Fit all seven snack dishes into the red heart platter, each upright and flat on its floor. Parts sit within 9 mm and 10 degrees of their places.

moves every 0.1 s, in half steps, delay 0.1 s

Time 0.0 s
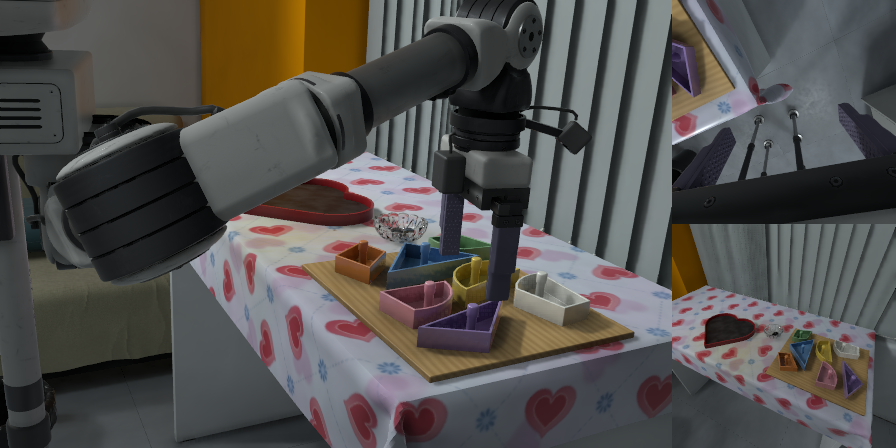C518 R537565421500600500522500403110e470533366

hold
B500502500
B501505500
B502511500
B503517500
B503523500
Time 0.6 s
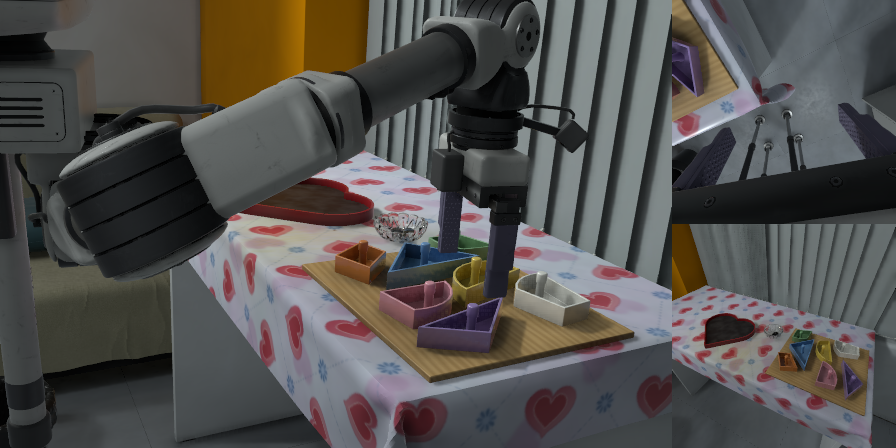C518 R537565424500600500522500403110e470533368

B504528500
B504533500
B505537499
B506540499
B506542500
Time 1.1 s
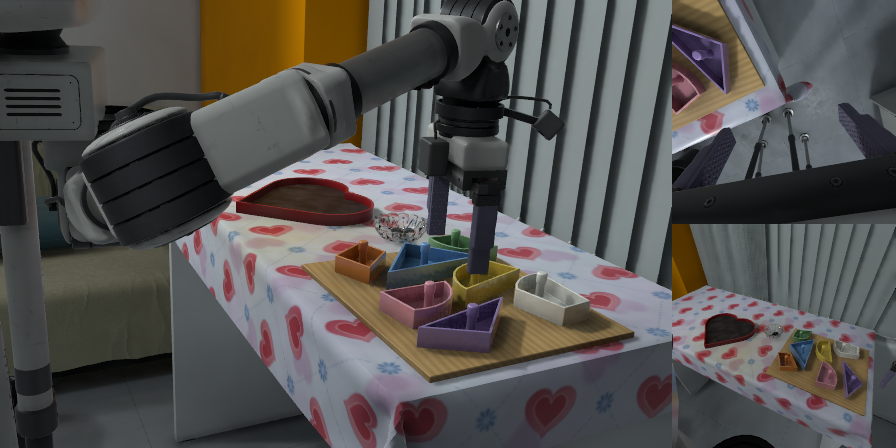C518 R536565440500600500522500403110e468533382

B506544500
B506545500
B507545499
B507544500
B506543500
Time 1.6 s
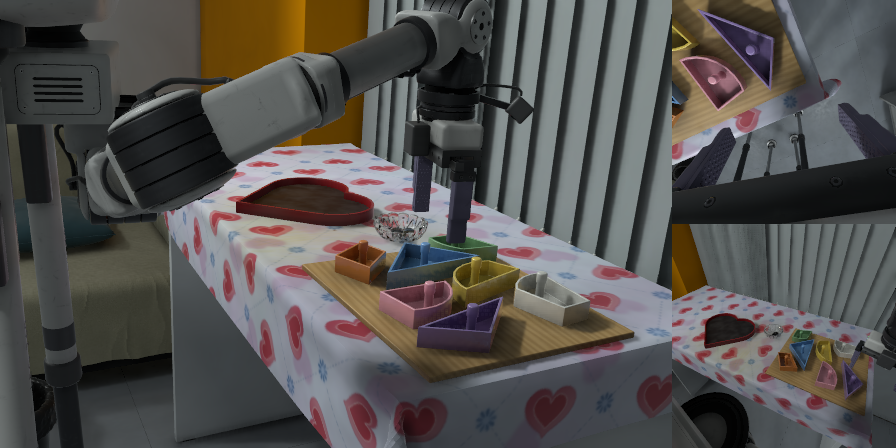C518 R534565462500600500522500402110e467533405

B506541500
B505538499
B505534499
B504530500
B504525500
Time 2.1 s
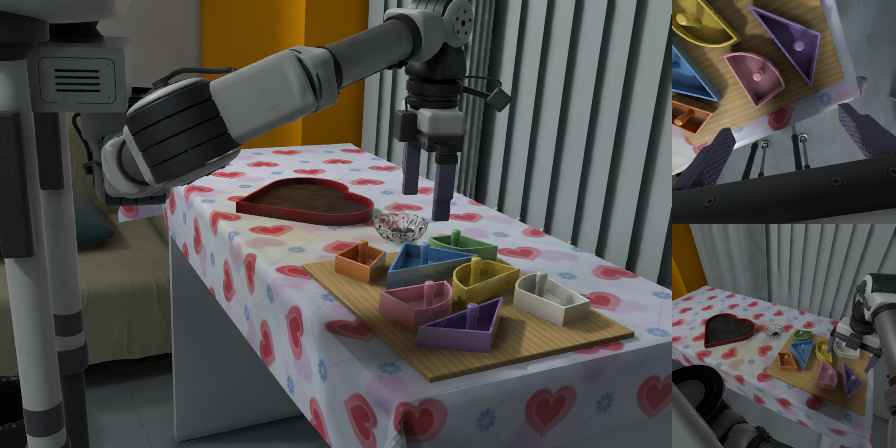C518 R532565483500600500522500402110e465533428

B503520500
B502514500
B501508500
hold
hold
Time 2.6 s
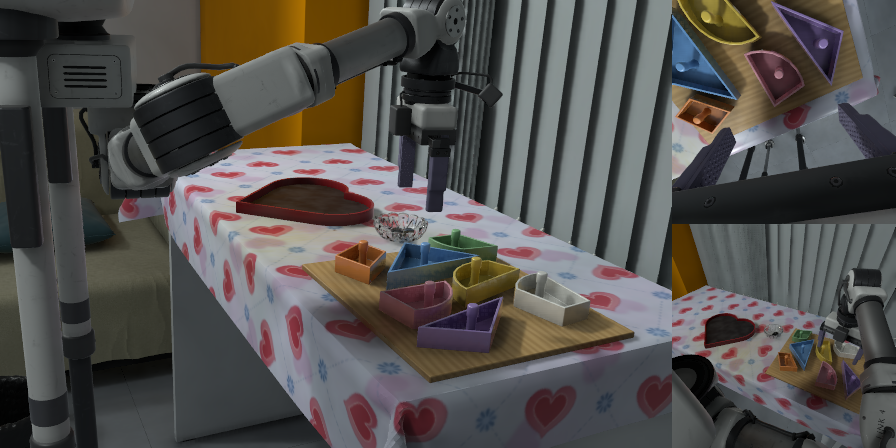C518 R532565490500600500522500402110e464533435

hold
hold
hold
R504508497500502500460
R507518493500506500460
R519532484500514500460
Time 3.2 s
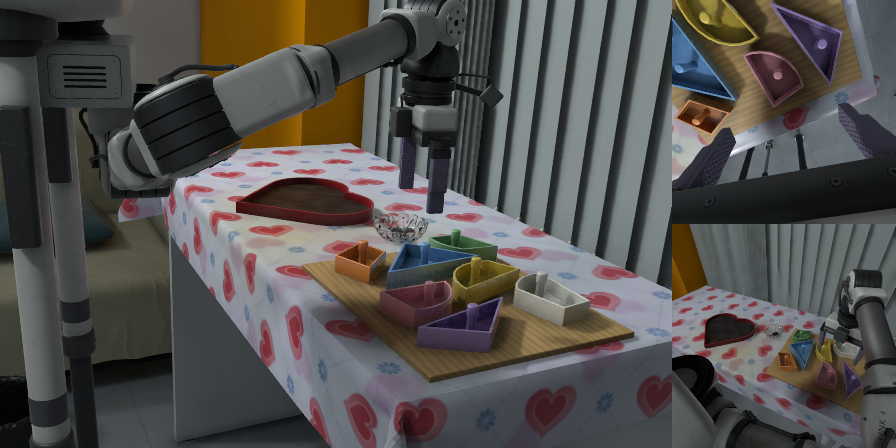C518 R533567489500600500520500402109e464534434

R534542473500524500460
R550554460500536500460
R558560450500544500460
R559564448500546500472
R557562455500542500500
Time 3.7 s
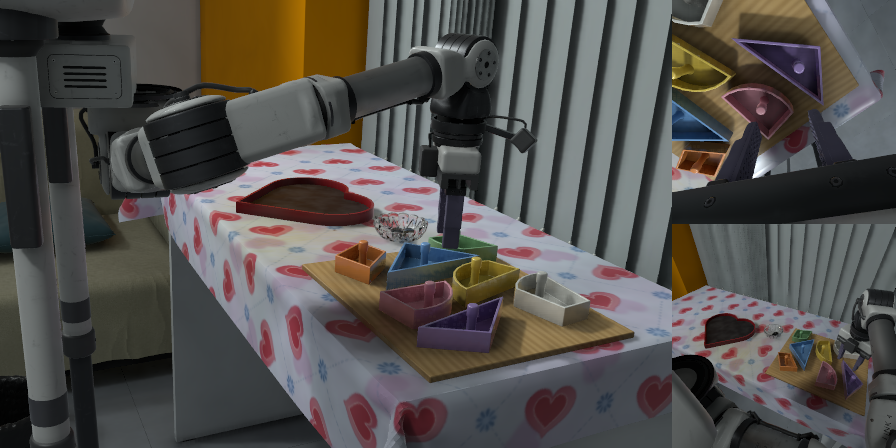C518 R545580479499600500489500401038e468539434

R542558466500532498500
R528550476500520498500
R514538487500510498500
R506524497
R500512500
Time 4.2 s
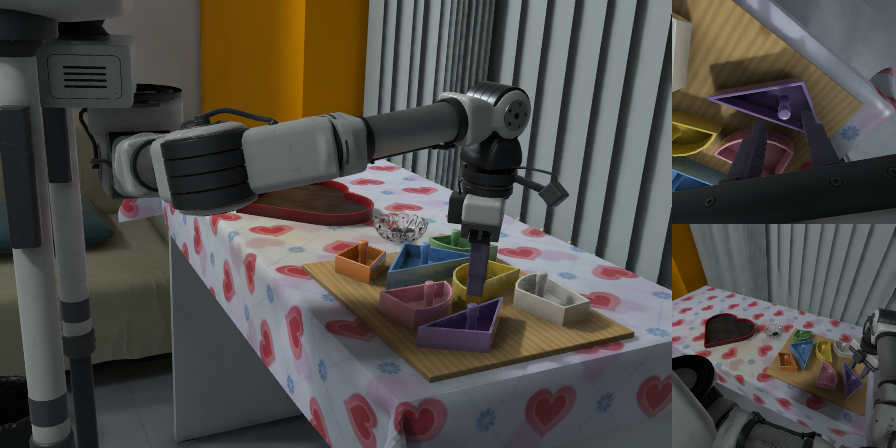C518 R551591474500600500473500404038e470544434

R500504500500500500500
R500500500
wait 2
R500506500
R500516500
R498528500
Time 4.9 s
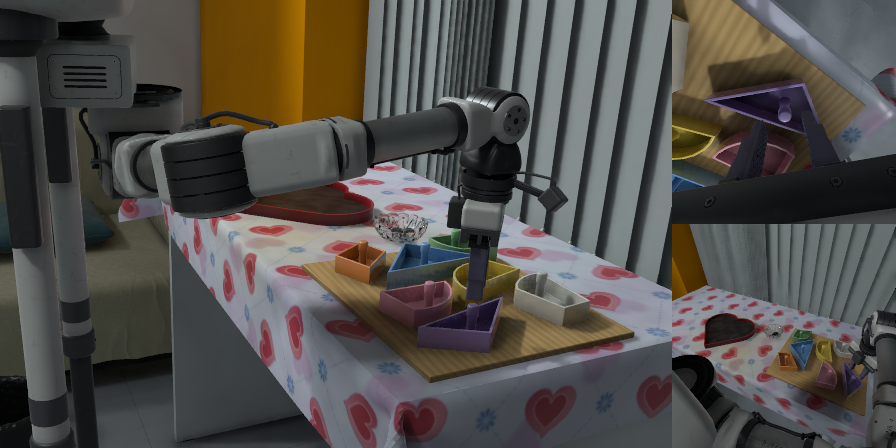C518 R551593474500600500473500404038e470545434

R498534500
R498534500
R500530500500500500470
R500522500
R500512500
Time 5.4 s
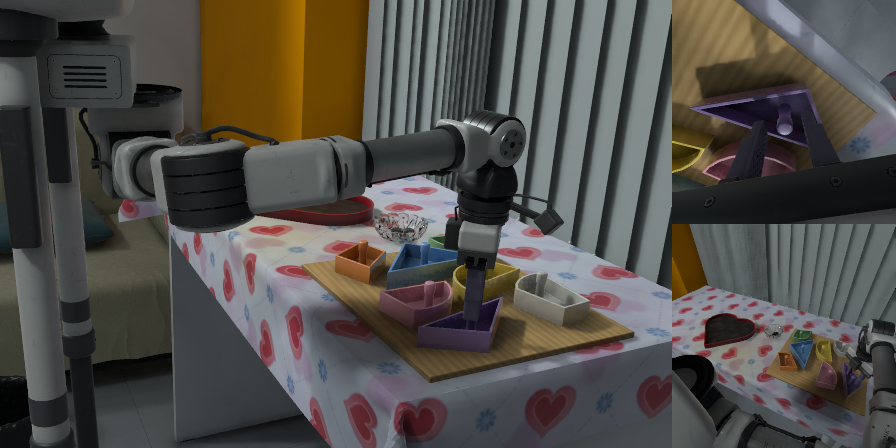C518 R551600474500600500473500404038e470549433

hold
hold
hold
hold
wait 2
R500488500
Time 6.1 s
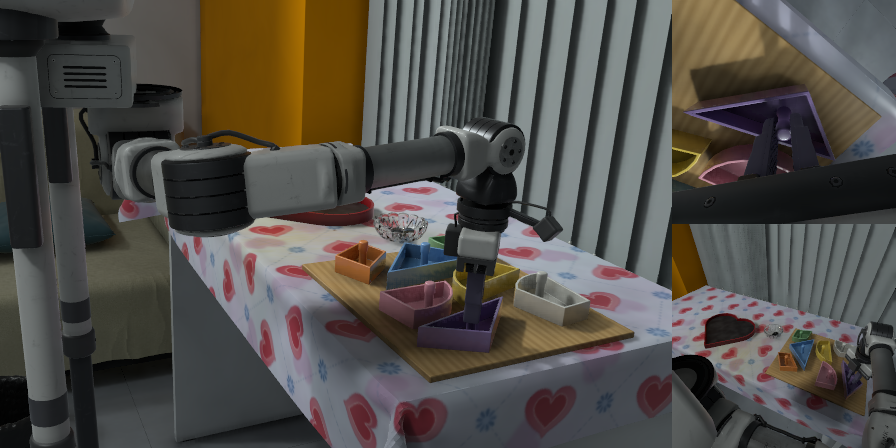C518 R551602474500600500473500404015e470549433

R500476500
R500456500
R499444504
R493438518
R482442534500496500500
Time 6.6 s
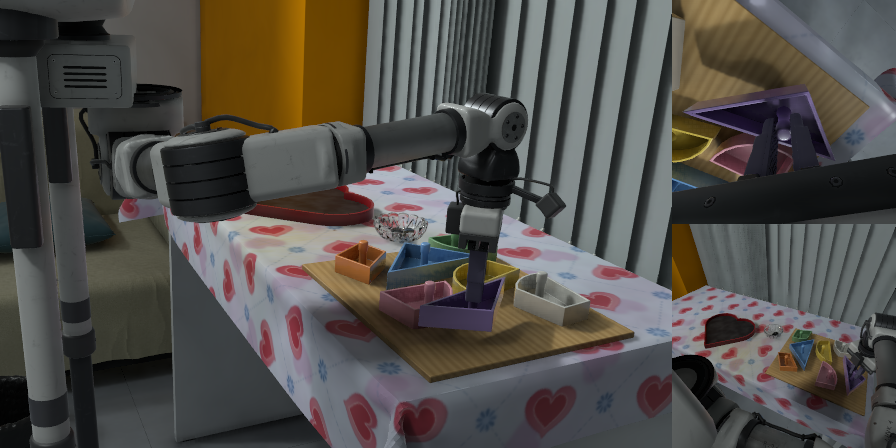C518 R550591475500600500473500404015e470544434

R467454563500494500500
R455468588500492500500
R446484612500490500500
R440492623500488500500
R434498626500486502500e529478523
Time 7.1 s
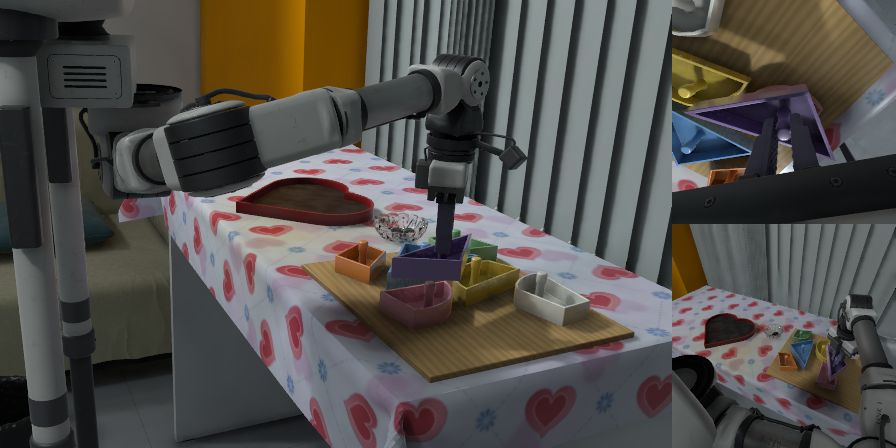C518 R539584498501600499480499402015e472538437

R435498628502486502500e536476530
R437500628502488500500
R437500628500488500500
R435500628500488502500
R437498628502488502500
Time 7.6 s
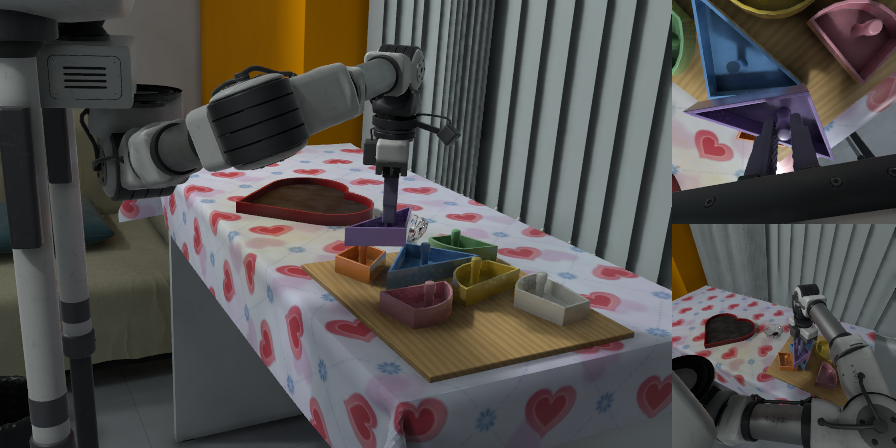C518 R524584527500600499490499400015e481533444

R437500628502488500500e579500575
R437500628502488500500e584504588
R435500630500488500500e580496603
R437498628500488500500e575498616
R437498628502486500500e571508627
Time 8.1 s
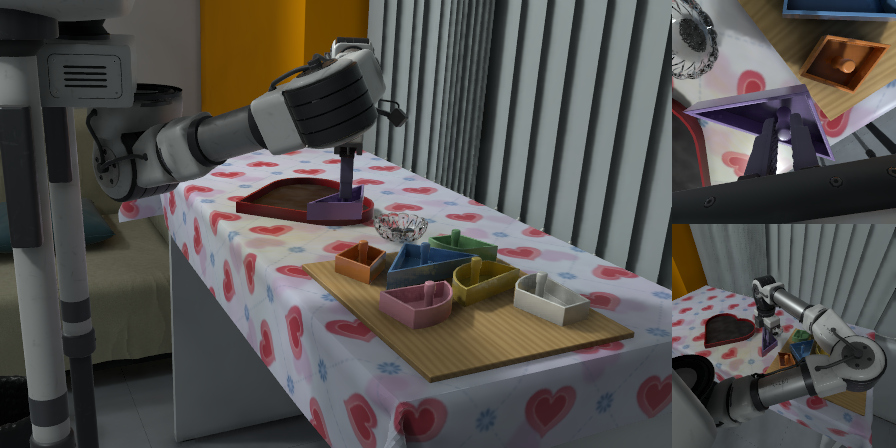C518 R507584559500600499501499400015e500531465

R437498628502486502500e559502631
R437500628502488502500
R437500628500488500500e535502644
R437500628502488500500e528520649
R435504628502488500500e514516650
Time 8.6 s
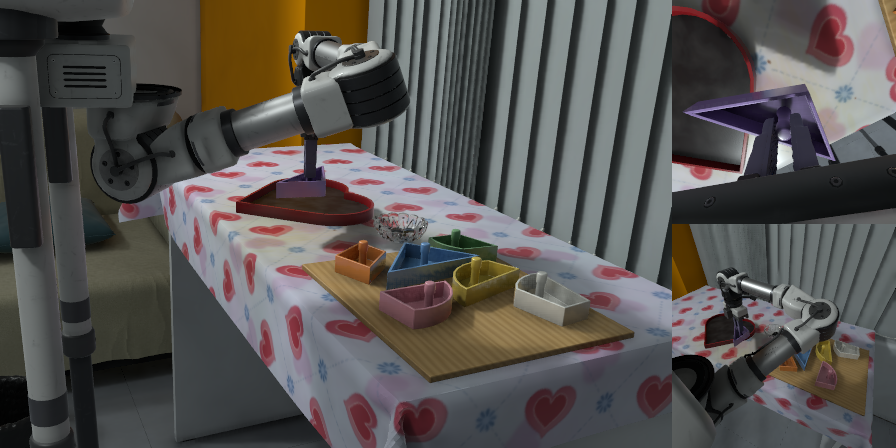C518 R488584594500600499513499401015e515532508

R436512626502488500500
R436522624500488500500
R443530617500488500500
R449534605502490500500
R462536578502492500500
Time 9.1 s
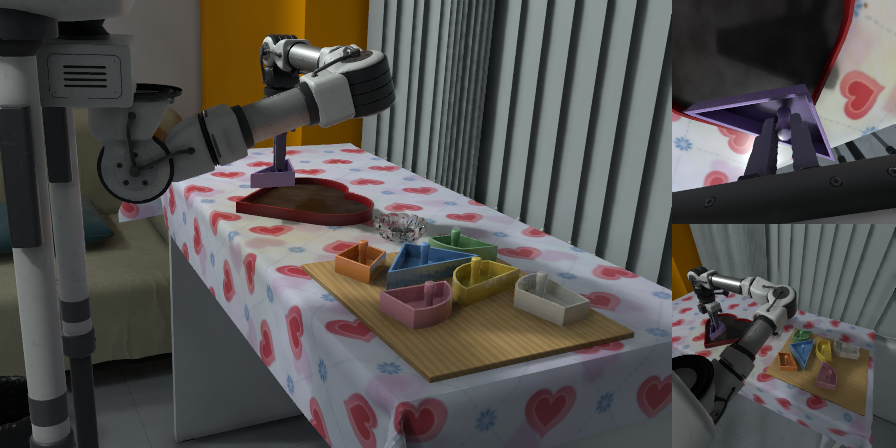C518 R472590624500600499523499403015e511534542

R475532551
R491524526
R500516510
R502508502
hold
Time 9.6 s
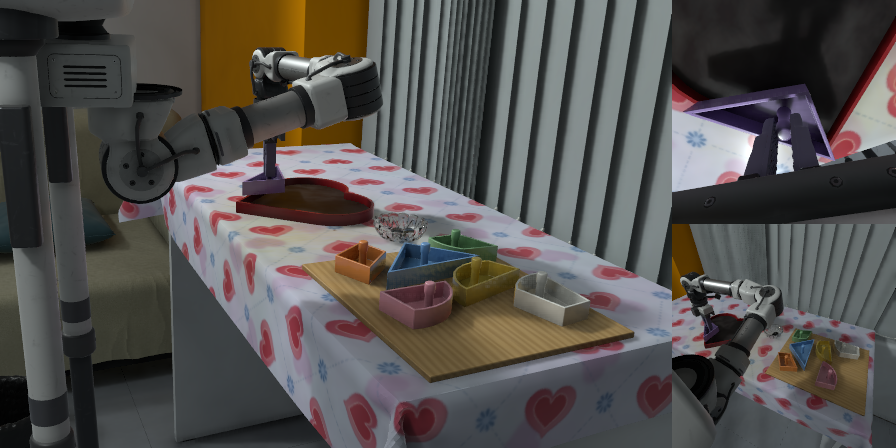C518 R469596631500600500525500403015e509538550

hold
hold
R500502500500498502500
R498504500
R498508500501500504500
R498508500
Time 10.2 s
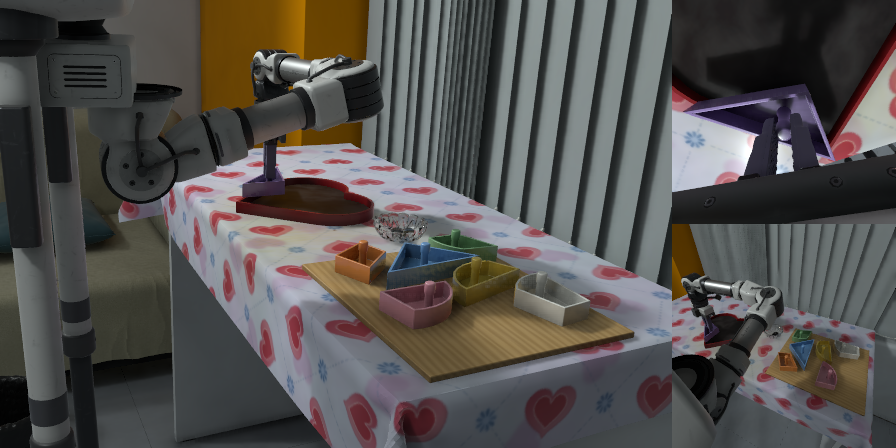C518 R469597631499600500525500403015e510539550

R500510500
R500510500
R498510500
R498510500
R498508500
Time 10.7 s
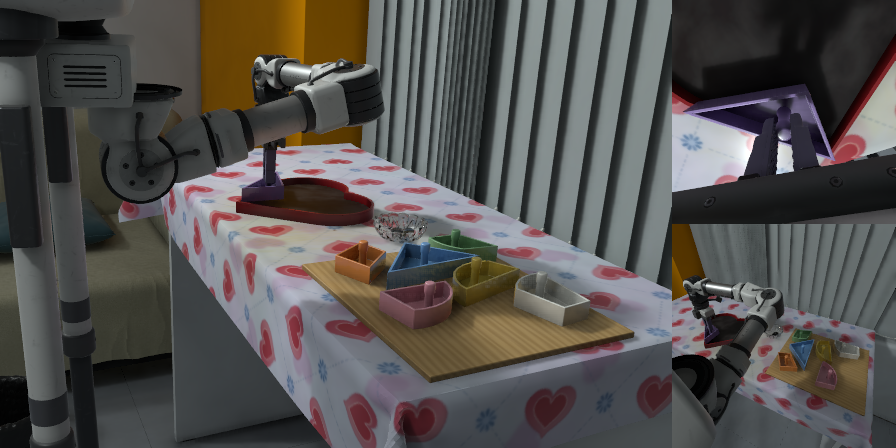C518 R468600631498600500525500403015e510540550

R498508500
R496508501
R498510500
R498508500
hold
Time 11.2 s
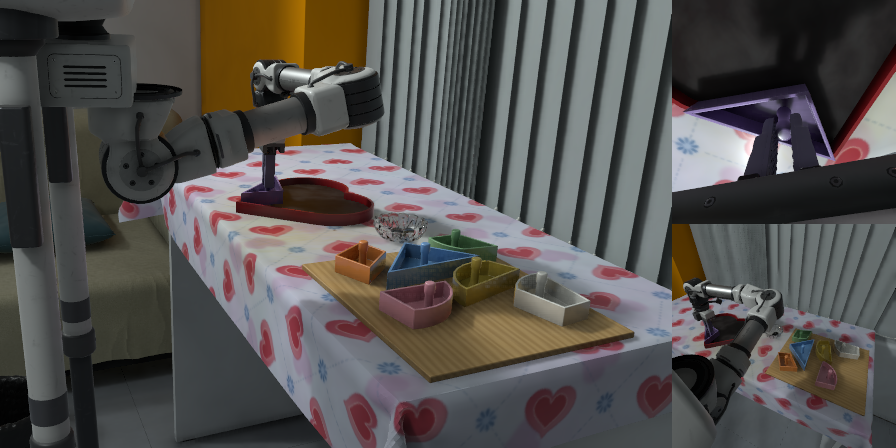C518 R468602631498600500525500403015e510541550

R498500500500500500523
hold
hold
R500500500
hold
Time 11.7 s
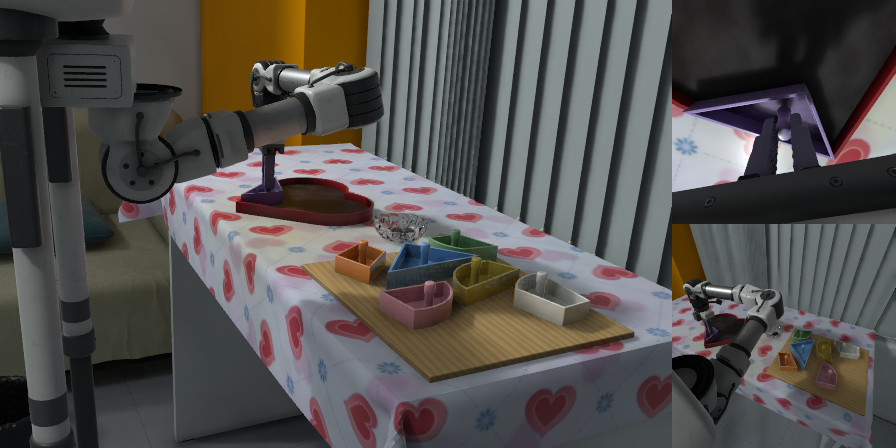C518 R468602631499600500526500403026e510541550

hold
hold
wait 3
R500490500
R500478500
R500464500
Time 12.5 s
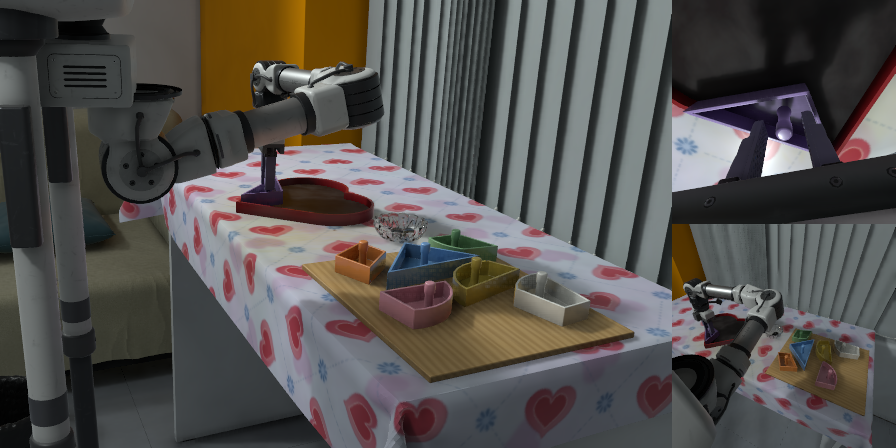C518 R468601631498600500525500403038e510540550

R504454497
R514452487500502500500
R530456474500504500500
R554472453500508500500
R575484433500510500500
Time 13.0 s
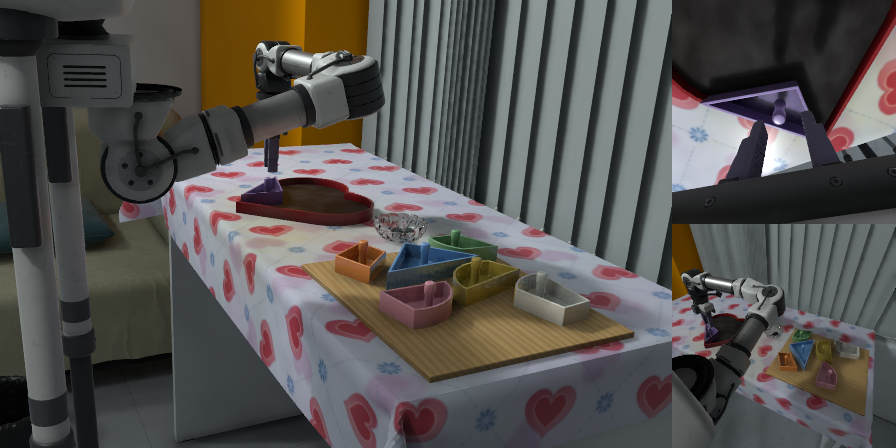C518 R472590628499600500524500403038e511535543

R592494418500512500500
R601498410500512498500
R605500407500512498500
R606502405500514500500
R606500405500514500500
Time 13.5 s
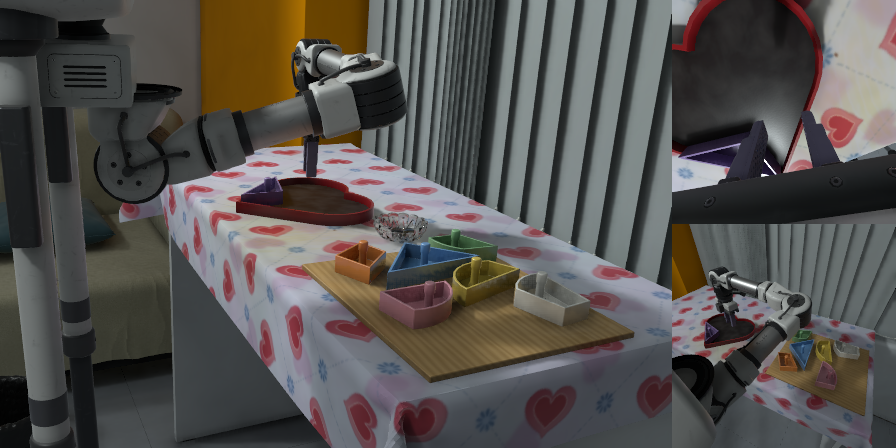C518 R494589609499600501514501401038e517536521

R606500405498514500500
R606500405498514498500
R607502407498514498500
R606500405500514498500
R604500405500514500500
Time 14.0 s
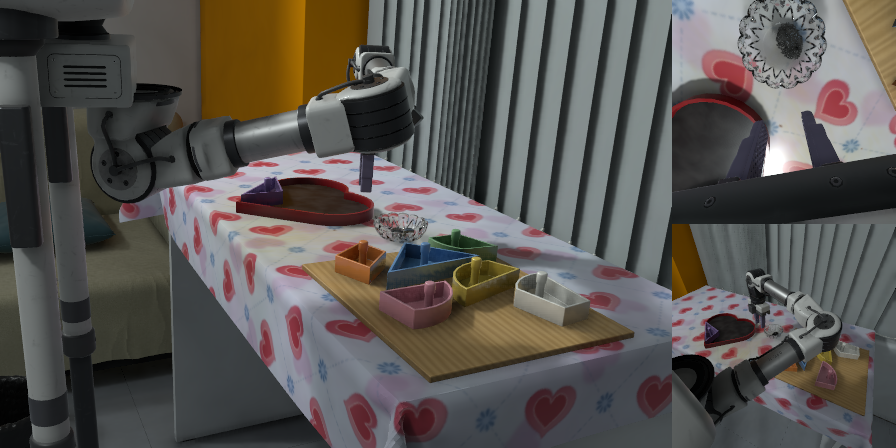C518 R521589585499600500502500400038e516539494

R604502405500514500500
R605504407498514498500
R598508412498512498500
R585512423500510498500
R565516443500508498500
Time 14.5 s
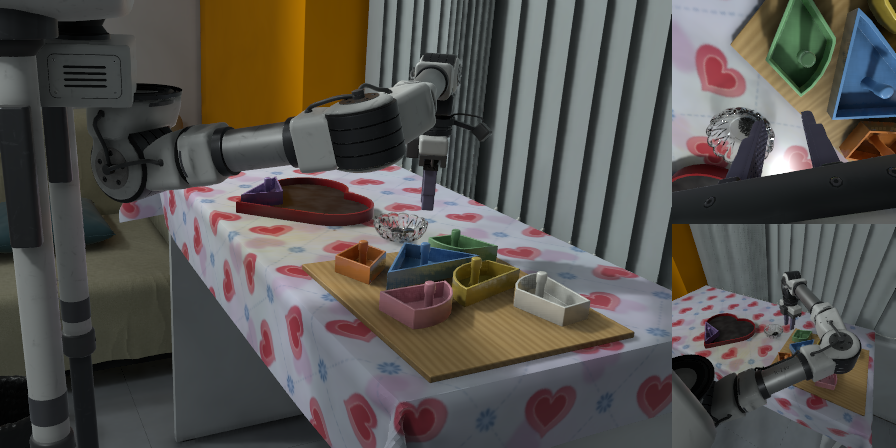C518 R548590562500600500490500400038e512542479

R544516463500506500500
R521514482
R509510492
R502506500500500498500
hold
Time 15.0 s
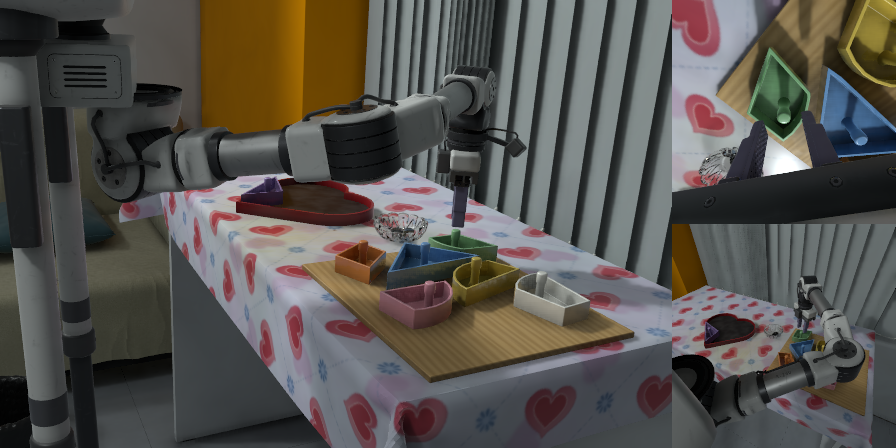C518 R558594553500600500486500401038e511545476

hold
hold
R498506500
R498512500
R498522500
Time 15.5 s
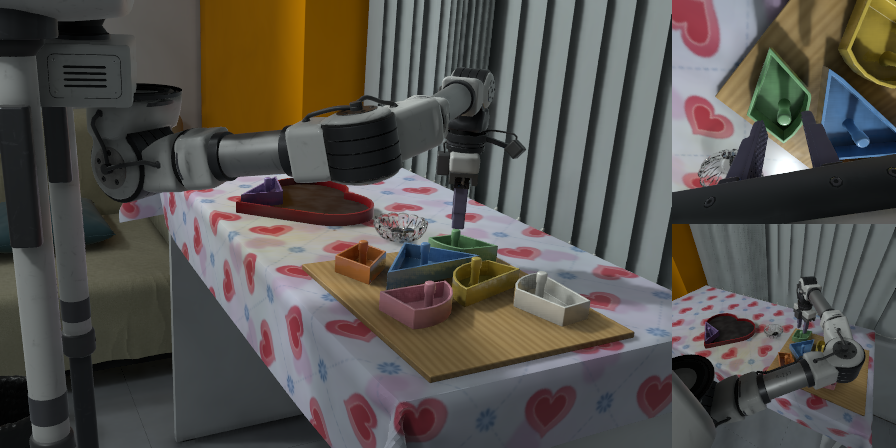C518 R558595553500600500486500401038e511545475

R498528500
R498530500
R500526500500500500470
R500518500
hold
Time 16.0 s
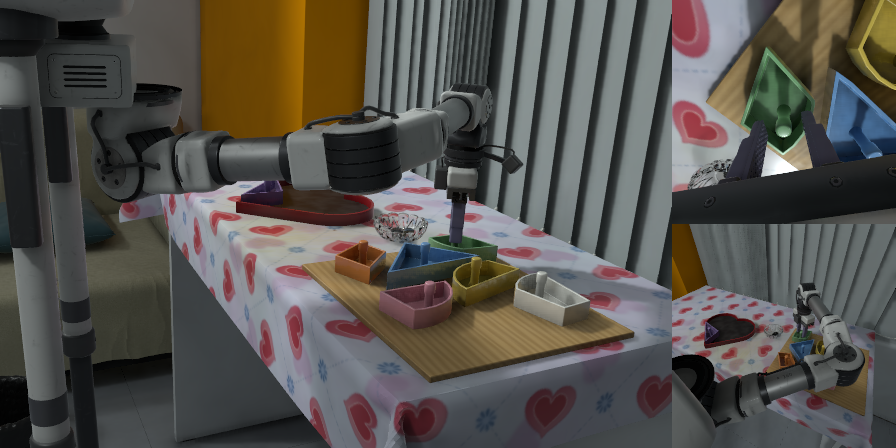C518 R558601553500600500486500401038e511548475

R500502500
hold
hold
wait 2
R500490500
R500476500
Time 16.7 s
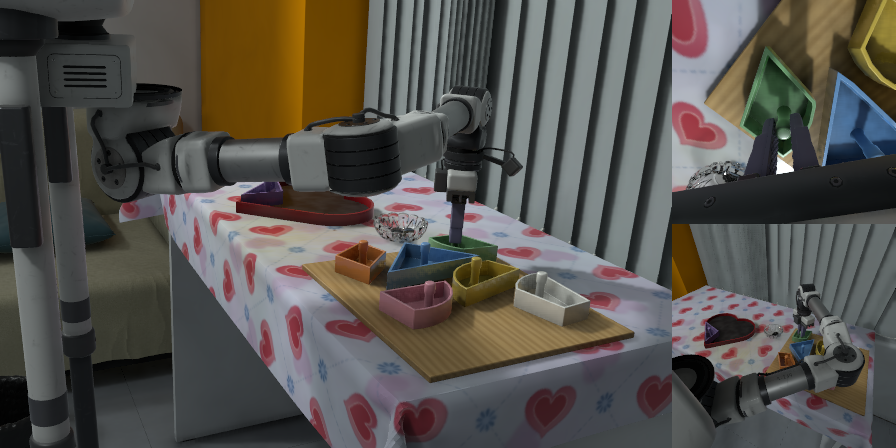C518 R558602553500600500486500401015e511549475

R500458502
R497446505500502500500
R489438516500508500500
R477440531500514500500
R462452556500526500500
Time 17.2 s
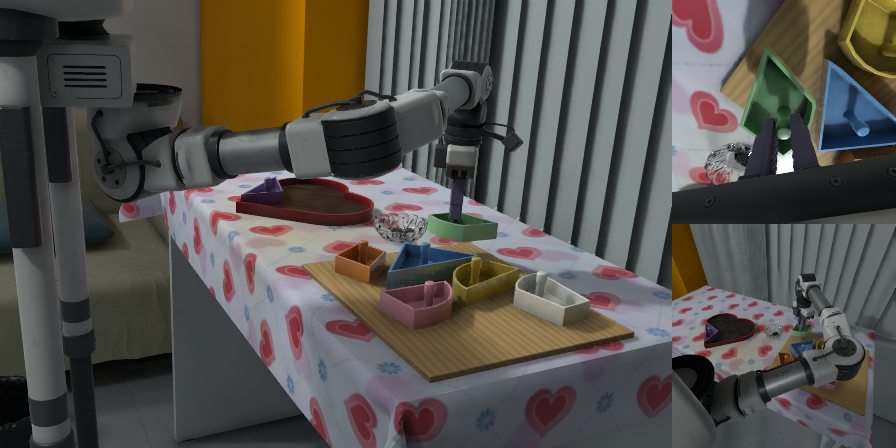C518 R556590555500600501482501402015e511543476

R446468579500536500500
R431484598500546500500
R425494608500550500500
R421500612500554500500
R421500612500554500500
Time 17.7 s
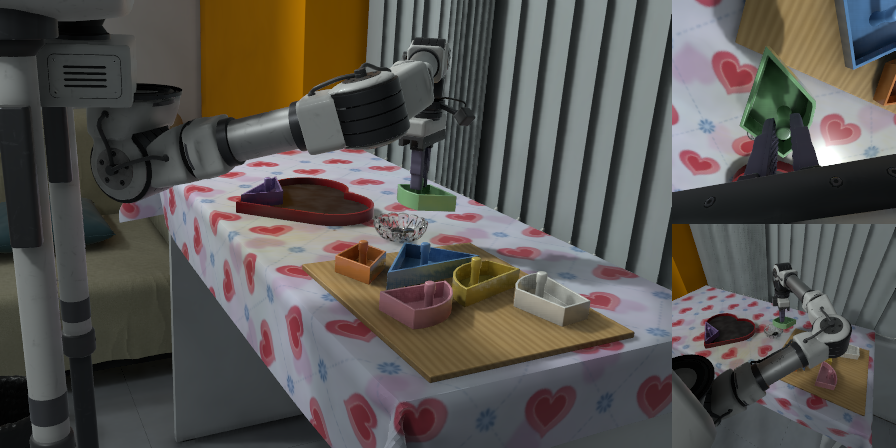C518 R538584580500600500445500417015e514535493

R419500613500554500500
R419498613500554500500
R421498612500554500500e505496601
R421498612502554500500e503510603
R421500612502554500500e494502607
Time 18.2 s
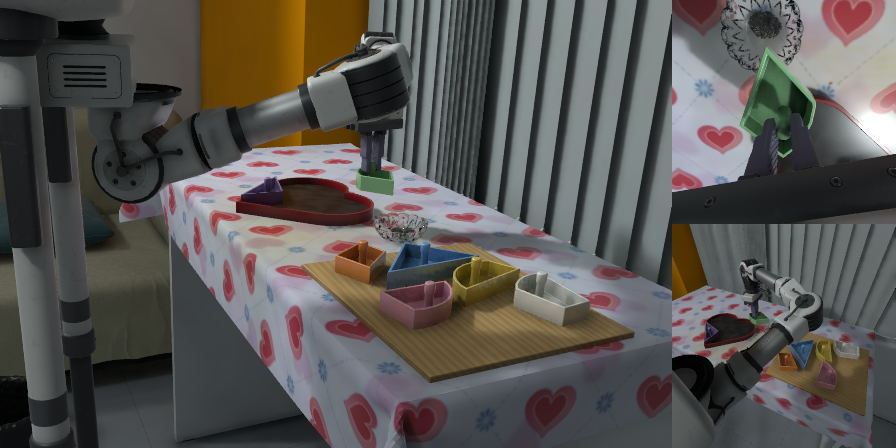C518 R520584606500600499415500447015e515531513

R419500613502554500500
R419498613500554500500
R421500612500554500500
R421506612500554500500
R423514610502552500500
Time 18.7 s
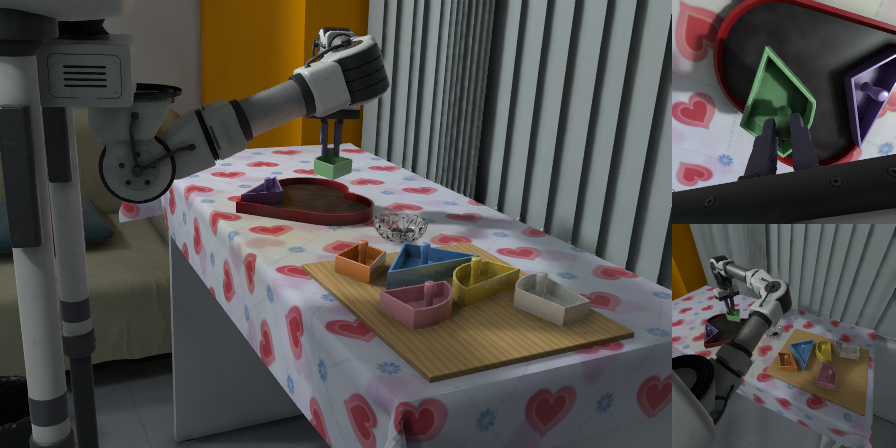C518 R499584634500600499400500492015e510530541

R426520603502548500500
R436526591500544500500
R452528568500534500500
R470528544500522500500
R486522523502512500500
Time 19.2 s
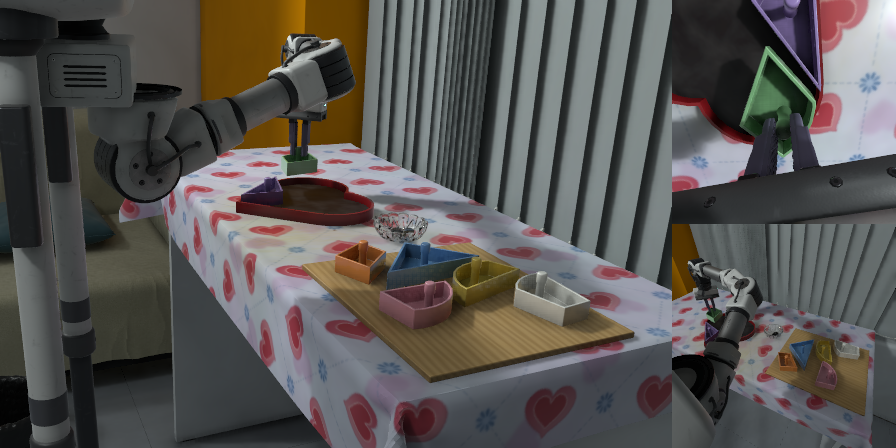C518 R483590657500600500404500528015e498533566

R496516509
hold
hold
hold
hold
R500500498498500498500
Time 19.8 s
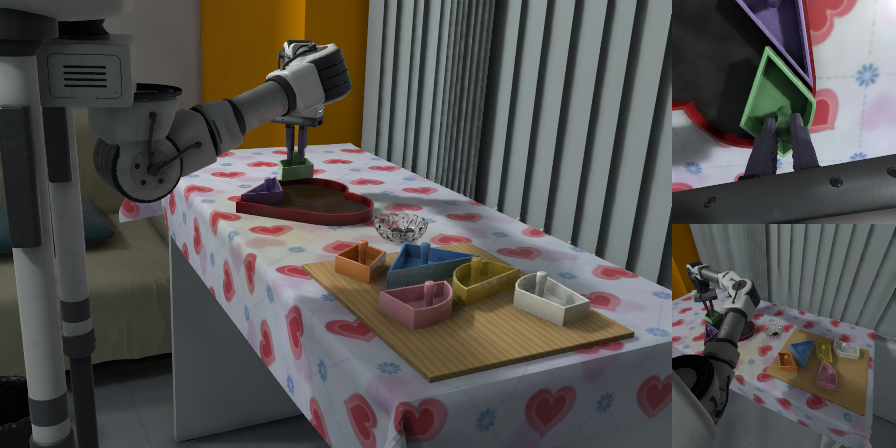C518 R481593659500600500405500532015e496535569

R500504498
R500508498497500496500
R500512500
R498512500
R500512500
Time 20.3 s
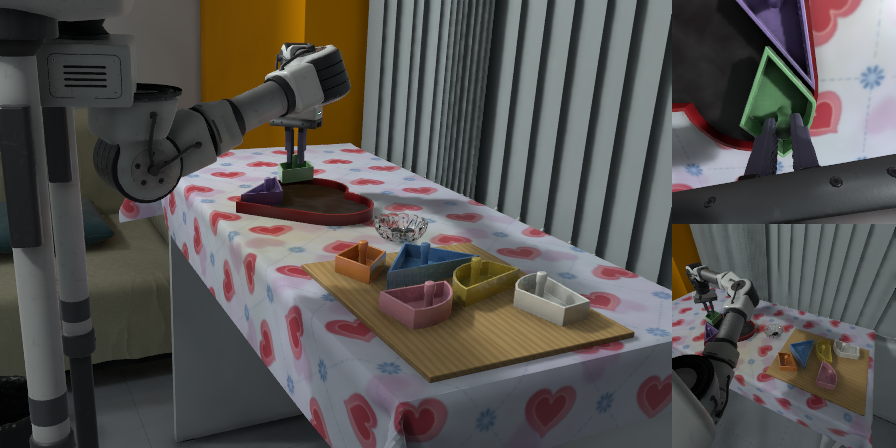C518 R481595658502600499405502532015e496536569

R500510500
R500510500
R500510500
R500512498
R500510500
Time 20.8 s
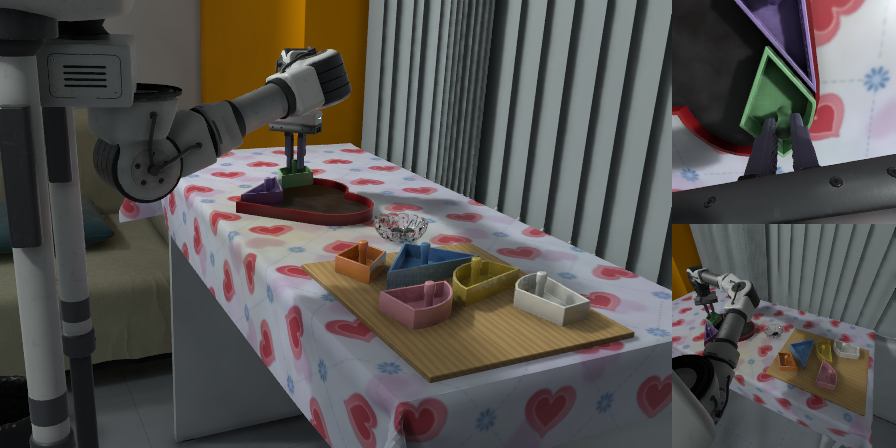C518 R481598658502600499405502532015e496537570

R498510500
R496510503
R494510501
R496510501
R498510500
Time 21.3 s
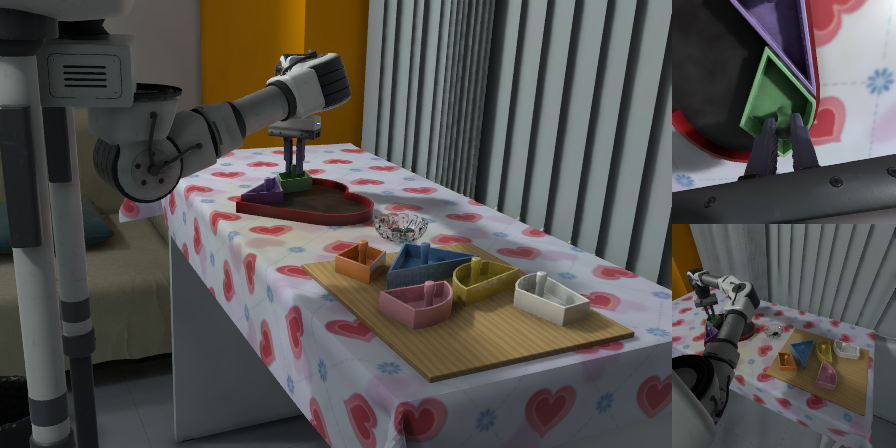C518 R481601659502600499405502532015e496538570

R500508500
R500504500
R500504500500502500523
hold
R500504500500500500500
hold
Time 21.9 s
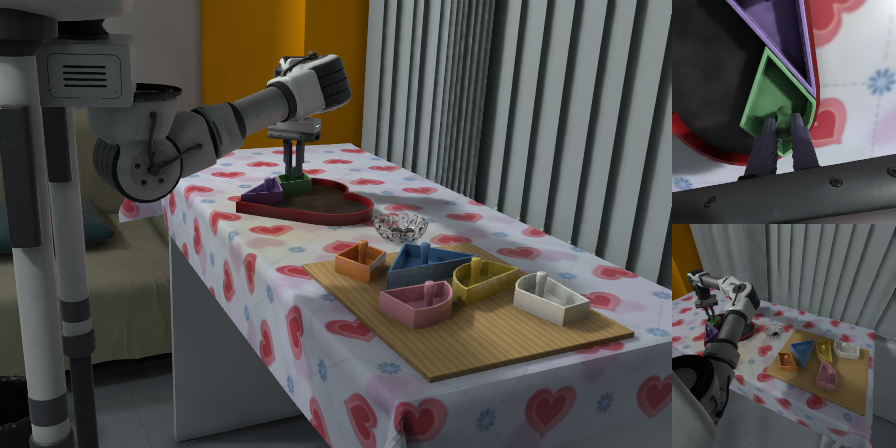C518 R481602659501600499405502533015e497539570

hold
hold
hold
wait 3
R500490500
R500478500
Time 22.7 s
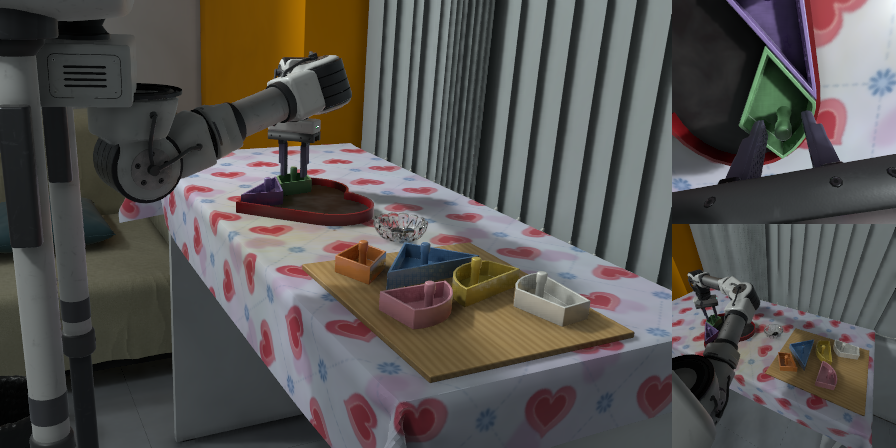C518 R481602659502600499405502532038e497539570

R500462500
R501452496
R505450483
R511456463
R518472434e539484438
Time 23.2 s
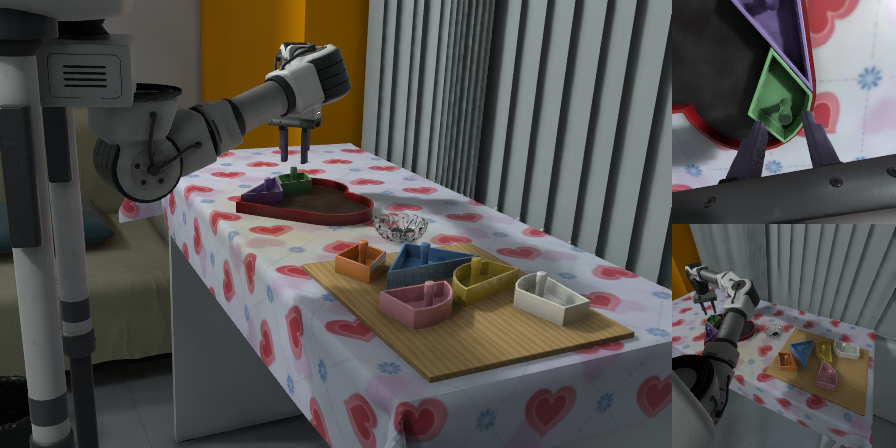C518 R481593657502600499405502532038e496534568

R525484406e557498412
R533494384
R537498373500500502500
R536500365e553510372
R536500365e547524369
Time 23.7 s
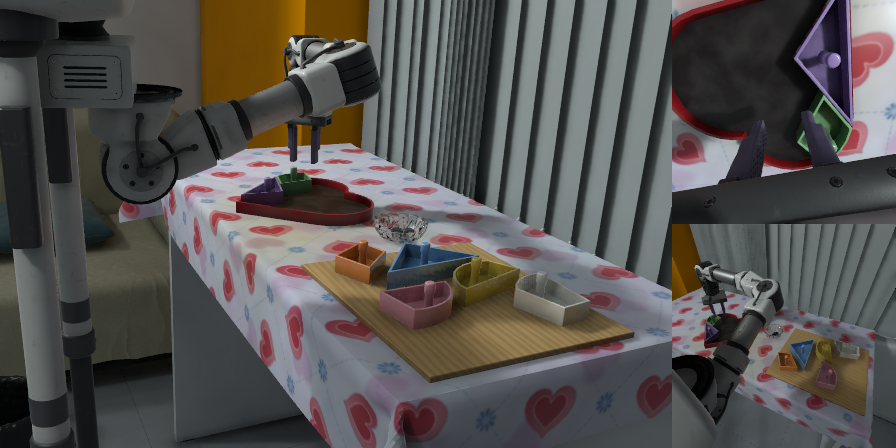C518 R488589634502600500405502532038e509531545

R538502365e534518365
R538500365e519508362
R536500365e506504360
R536502365
R538502365
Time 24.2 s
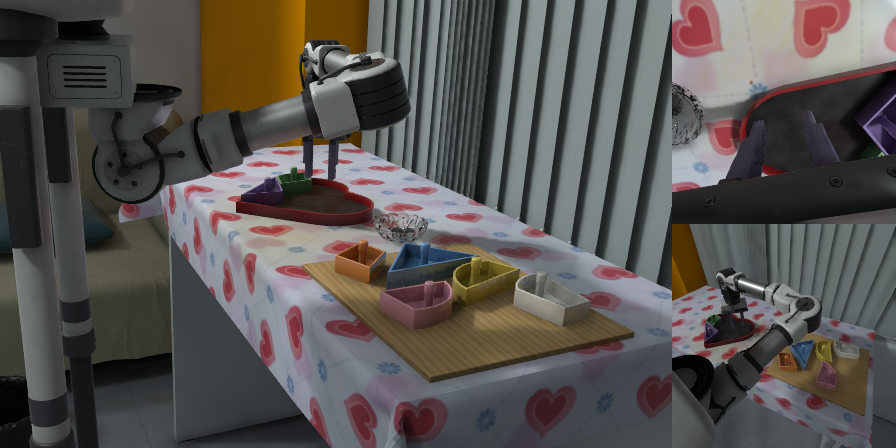C518 R498589596501600500405501532038e516535504

R538500365
R538500365
R538500365500500502500e446510362
R538502365
R536504367
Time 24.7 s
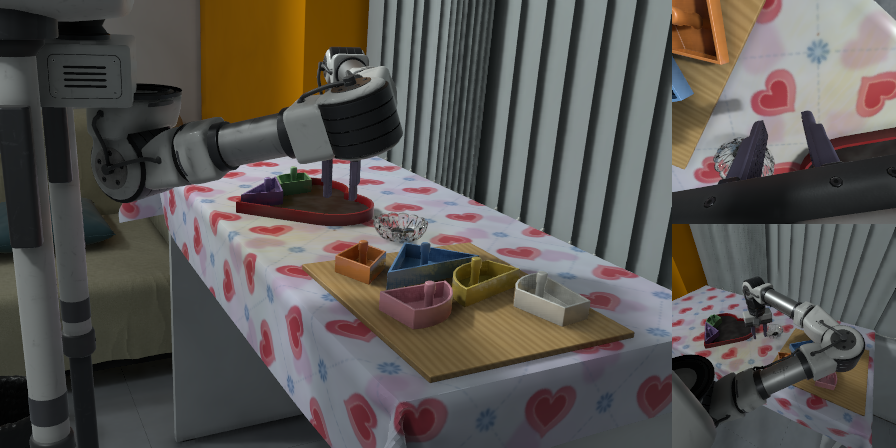C518 R508589562501600501405500532038e505538468

R532508376
R530512391
R523516418
R516518446
R507514472
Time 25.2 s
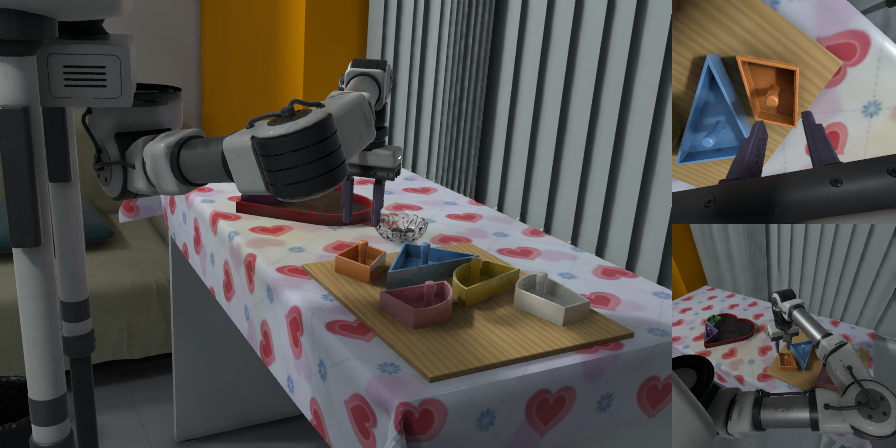C518 R516592536500600501405500532038e490545448

R502510489
hold
hold
hold
R500506500
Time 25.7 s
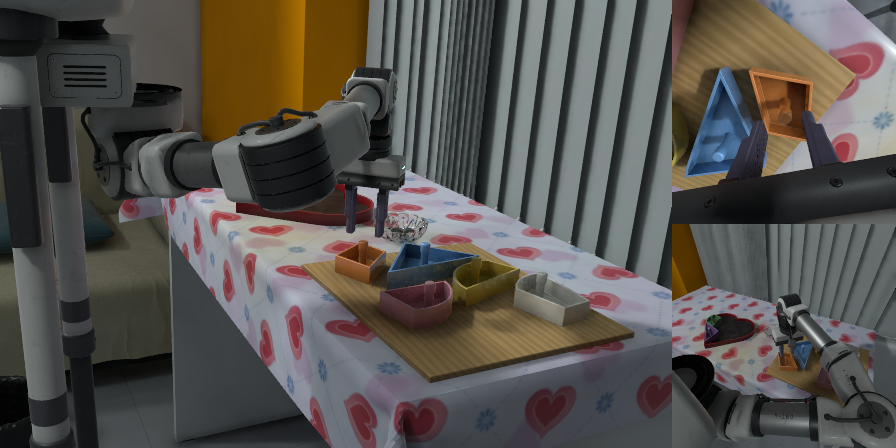C518 R517594533500600500405500532038e489545447

R498514500
R498524500
R498530498
R498530500
R498526500500500500470
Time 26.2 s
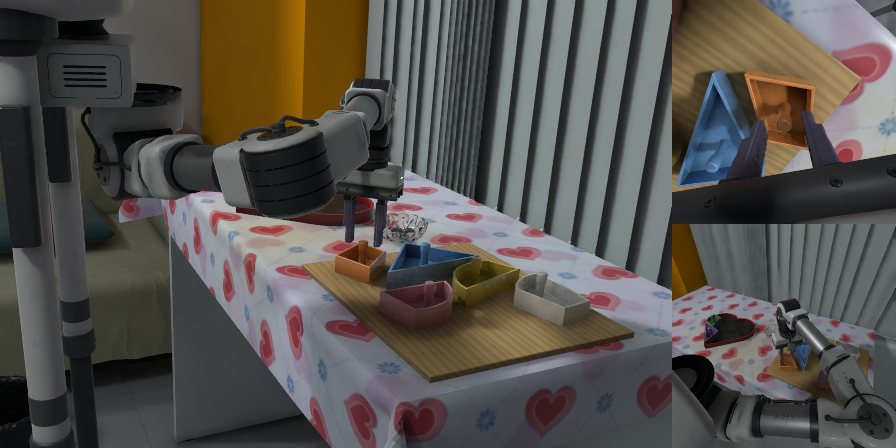C518 R516599533500600500405500532038e490547446

R500518500
hold
R500502500
hold
hold
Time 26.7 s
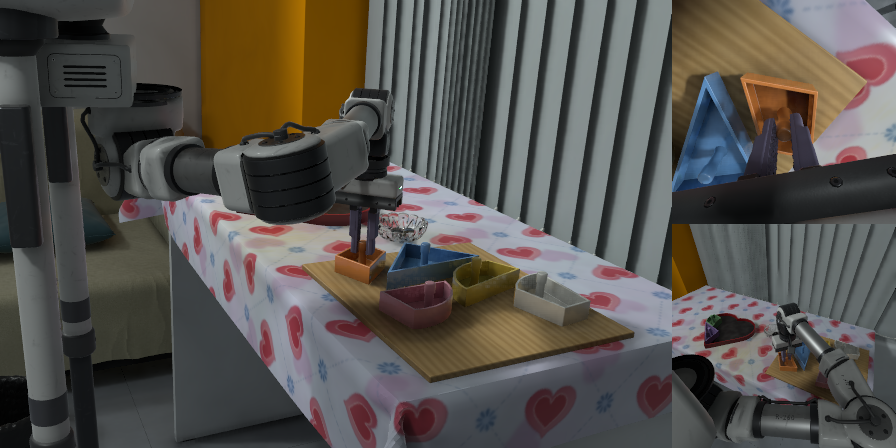C518 R516602533500600500405500532015e490549446

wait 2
R500490500
R500476500
R500458500
R498444502500498500500
R497438515500490500500
R492442532500478500500
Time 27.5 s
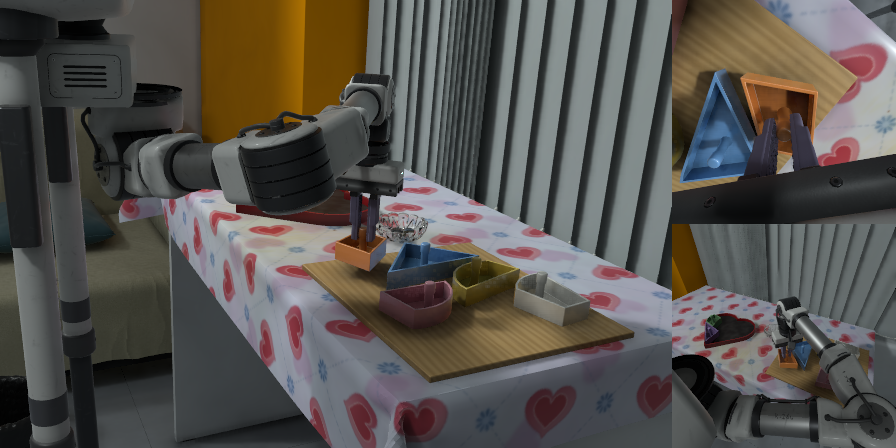C518 R516593533500600500405500531015e490544447

R484454556500462500500
R478468579500446500500
R473484597500432500500
R471494607500426500500
R470500611500422500500
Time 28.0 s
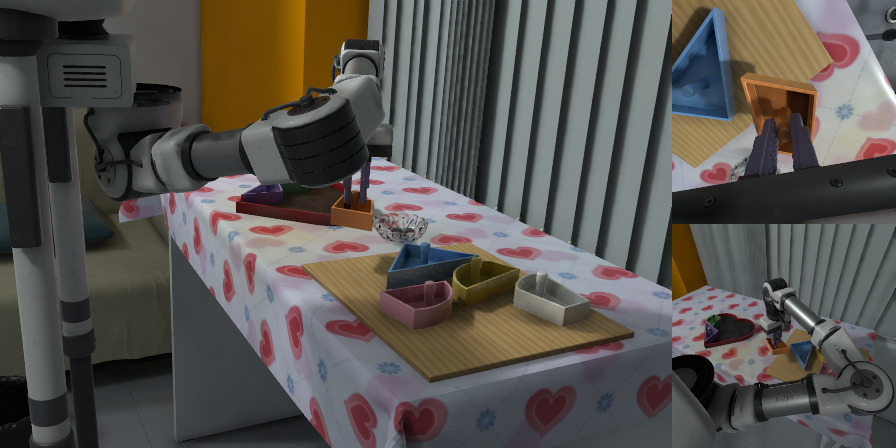C518 R511584551500600500401500488015e504541465

R468500612500422500500e564512612
R468500612500422500500
R468500612500422500500
R468500612502422500500e530488614
R468500612502422500500e517474611
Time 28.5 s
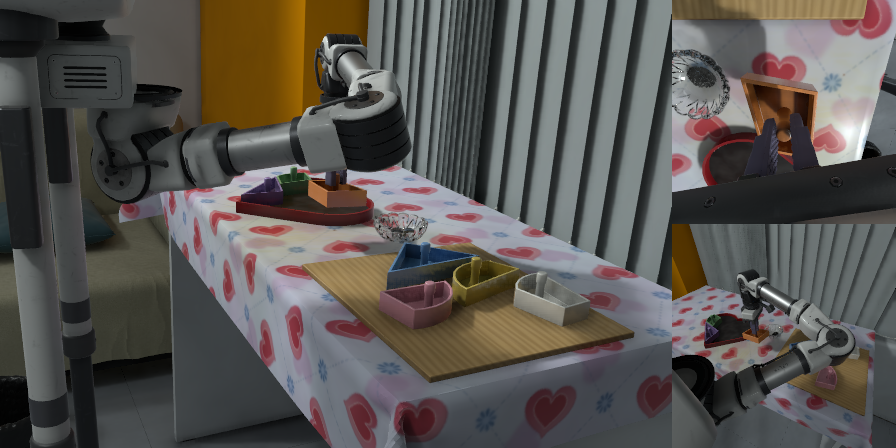C518 R502584580500600499431500427015e516542494

R470498609502422500500e511484614
R470498611500422500500
R470500611500422500500
R470502611500422500500
R470506609502422500500
